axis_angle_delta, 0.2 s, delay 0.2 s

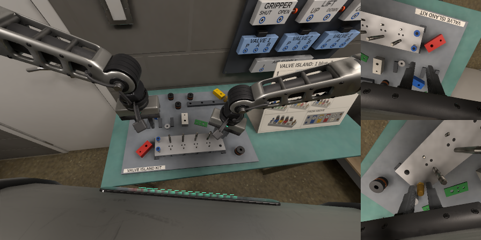R 340 -140 882, 0 0 -100, 36 93 0, 24. L 316 135 964, 0 0 -100, -16 99 0, 26. Base. Head 4 57. Camera 110 5 1331, 54 4 -84, 7 -100 0

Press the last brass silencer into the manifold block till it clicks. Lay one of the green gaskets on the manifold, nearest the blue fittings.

right position: 0.0 0.0 1.3; rotation: -0.99 0.09 -0.04 0.1
left position: 0.0 0.0 -0.1
base: 0.0 0.0 0.0
